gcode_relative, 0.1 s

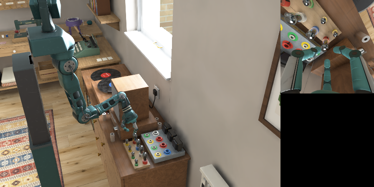R 447 29 131, 15 9 -99, -23 97 5, 40, tips 0 -29 152, 25 14 152, -25 14 152. Base. Camera -37 -1359 1295, 31 79 -52, 92 -38 -2

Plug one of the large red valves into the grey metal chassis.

G91 G1 X3.9 Y-0.2 Z-2.8 A-0.8 B0.2 C4.4 S40.9
